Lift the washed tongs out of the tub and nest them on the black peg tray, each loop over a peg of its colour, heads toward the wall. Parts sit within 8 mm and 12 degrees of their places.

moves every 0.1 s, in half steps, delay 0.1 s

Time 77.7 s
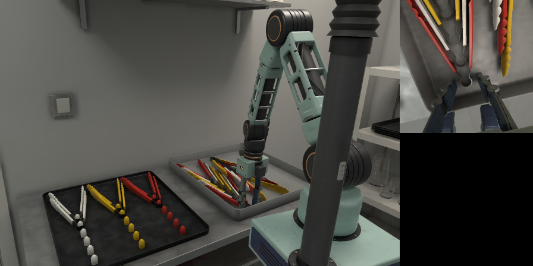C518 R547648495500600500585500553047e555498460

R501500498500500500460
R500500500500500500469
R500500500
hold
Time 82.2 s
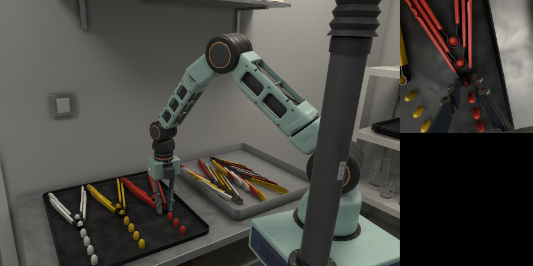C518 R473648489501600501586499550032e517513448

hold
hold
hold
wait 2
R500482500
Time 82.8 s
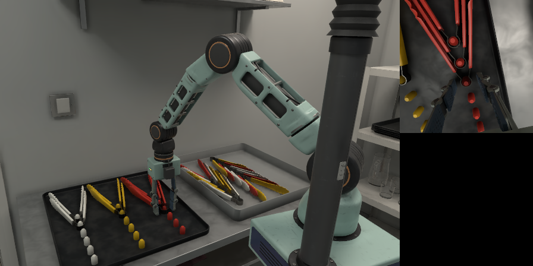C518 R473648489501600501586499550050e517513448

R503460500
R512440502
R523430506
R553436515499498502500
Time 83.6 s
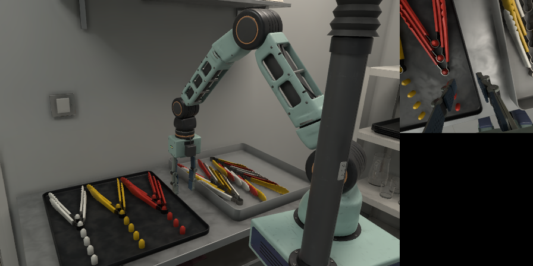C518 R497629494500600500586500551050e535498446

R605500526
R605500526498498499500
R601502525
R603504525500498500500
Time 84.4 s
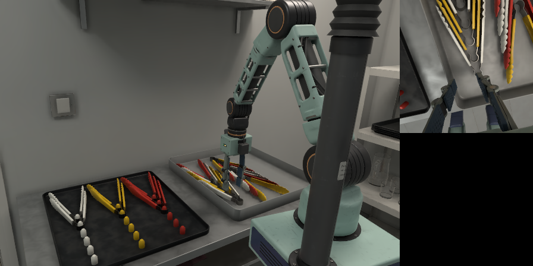C518 R536632504499600500584501554050e554493452

R532526508e499510517
R513516503e497506510
hold
hold
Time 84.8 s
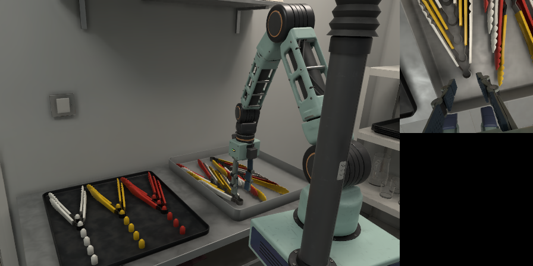C518 R541636505500600500584500554050e554495455

hold
R500528503
R501556506
R499562504
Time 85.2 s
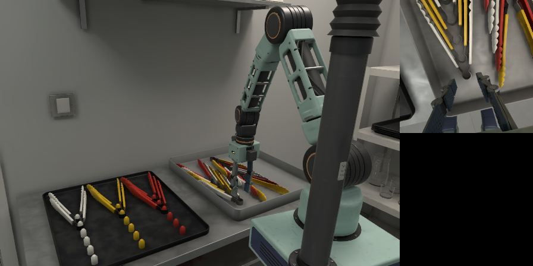C518 R541642506500600500584500554050e552498459

R499544502
R501524498
hold
hold
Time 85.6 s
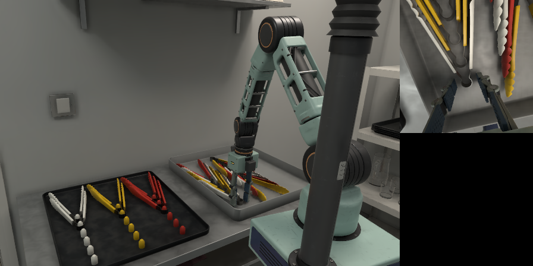C518 R541648506500600500584500554050e551502463

hold
R500500500500502500460
R500500500500502500460
R500500500500500500460
R500500500500498500460
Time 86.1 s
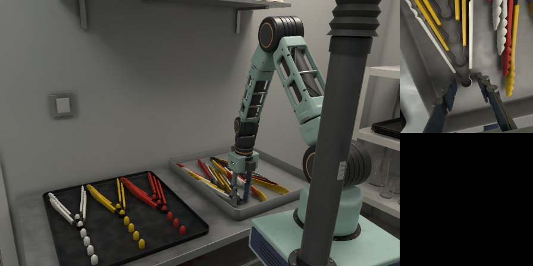C518 R541648506500600500585500553039e551502463

R500500500500500500468
hold
hold
hold
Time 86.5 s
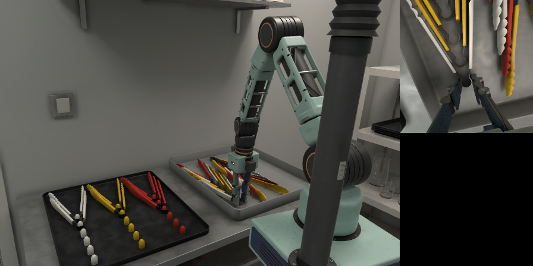C518 R541648506500600500585500553025e551502463

hold
hold
R500478500
R498458499
R495446496
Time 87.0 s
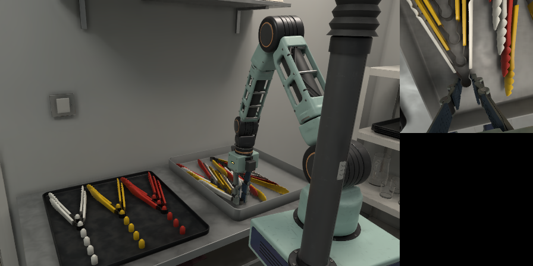C518 R541645506500600500585500553025e552499460

R488442496
R460444486
R430452472
R409470462
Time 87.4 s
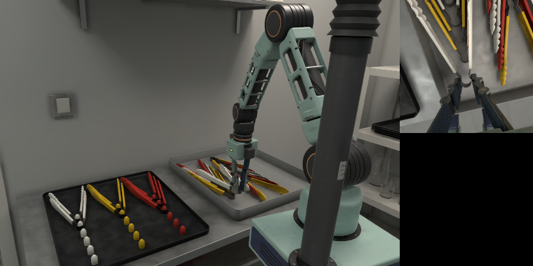C518 R535633503500600500585500553025e551493450

R404488460
R404498460
R402500459
R400500458500502503500
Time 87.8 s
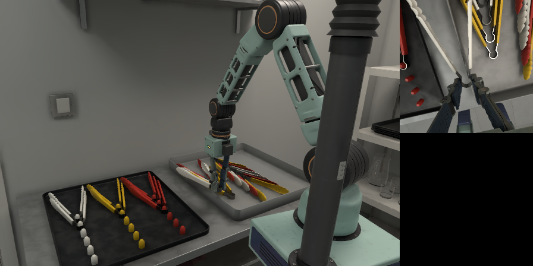C518 R514630495501600500585499553025e543494445

R403500457
R402500459
R402500459
R402500459
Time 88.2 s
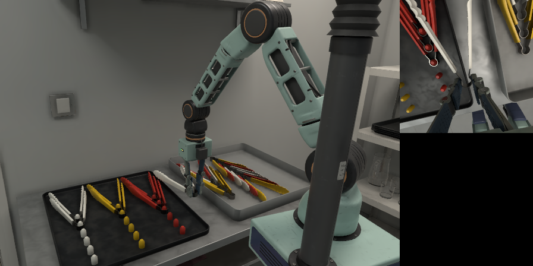C518 R493630486501600500585499552025e533497441

R404500460
R404500460
R402500459500502500500
R402500459e448532475
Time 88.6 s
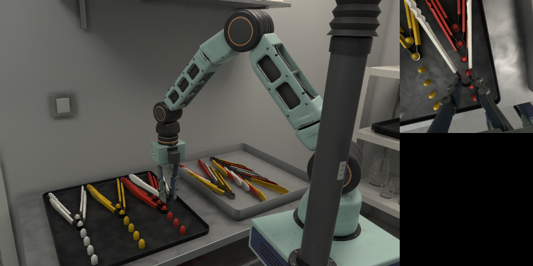C518 R472630477501600500585499552025e523502437

R402500459
R402500459
R404500460
R404500460
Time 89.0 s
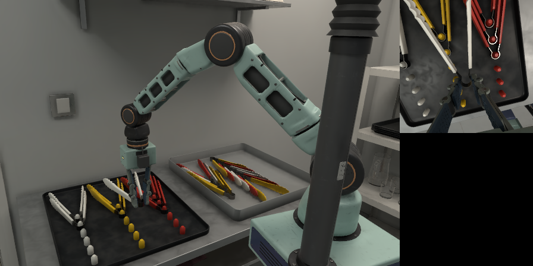C518 R450630468501600500586499552025e512511433

R402500459
R404502460500502503500
R404506460
R415514465
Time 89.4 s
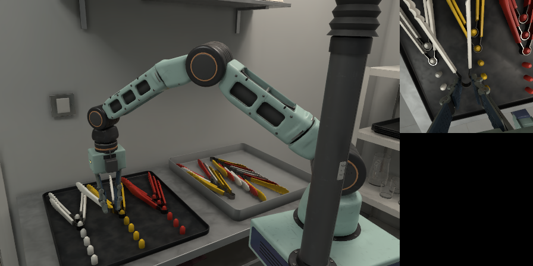C518 R429630459501600500586499551025e501524429

R430520472
R451524481
R469524488
R485514496
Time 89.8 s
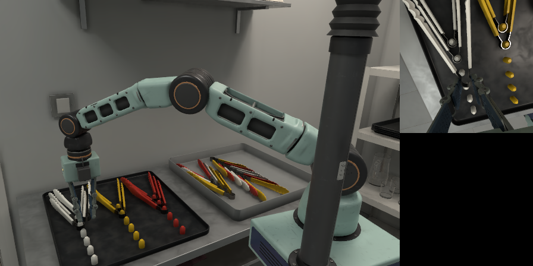C518 R416635453501600500586499551025e494537428

R496504499
hold
hold
R499516504500502500500
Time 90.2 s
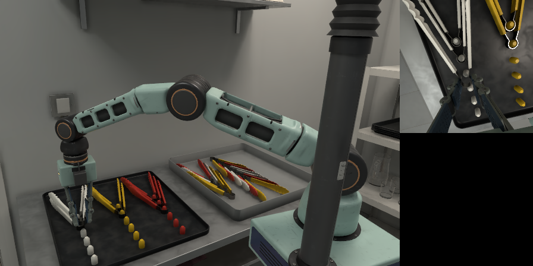C518 R415636453500600500586500551025e494537428

R498532506500504500500
R499542504
R499538502502502501500
R500534500
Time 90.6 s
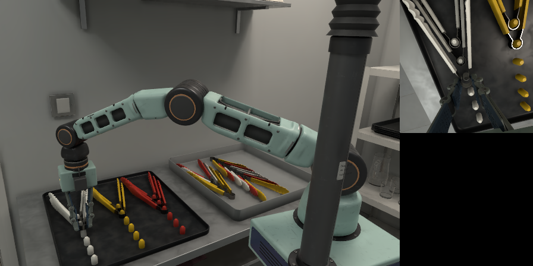C518 R414643453501600500587499549025e492542429

R500526500
R500516500
hold
hold
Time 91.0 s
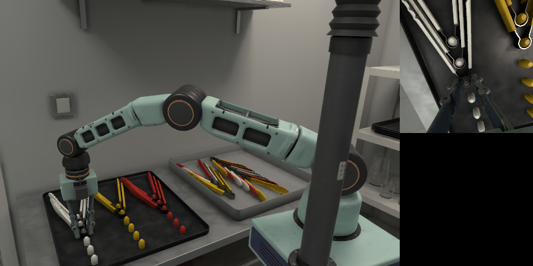C518 R414648453500600501587499549025e492544429

hold
R500498500500500500525
hold
hold
hold
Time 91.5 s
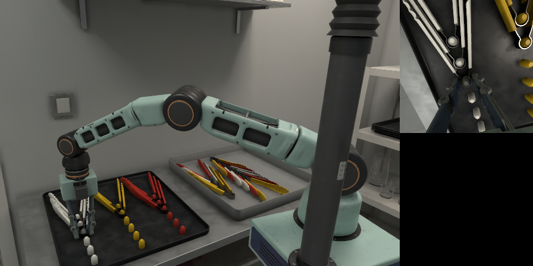C518 R414648453500600501587499549041e492544429

hold
hold
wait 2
R500482500
R502460501
